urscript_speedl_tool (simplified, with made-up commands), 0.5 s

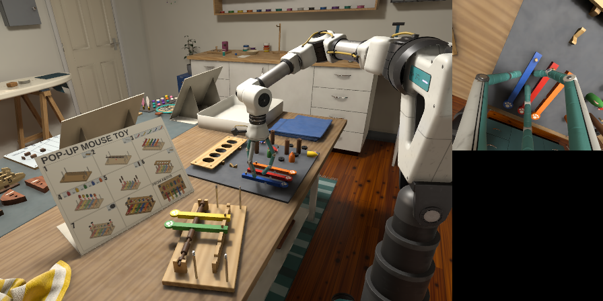R 95 569 976, 0 100 0, 50 0 86, 33, tips 0 -23 200, 20 11 200, -20 11 199. Base. Camera 612, -2 44 90, 100 4 0

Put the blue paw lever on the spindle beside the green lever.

speedl(in_tool([0.000, 0.000, 0.024, 0.00, 0.00, 0.00]), a=5)
rq_move(231)
set_thumb([0.000, 0.017, 0.000])
set_index([-0.016, -0.008, 0.000])
set_middle([0.013, -0.008, 0.000])
set_base([0.000, 0.000, 0.000])
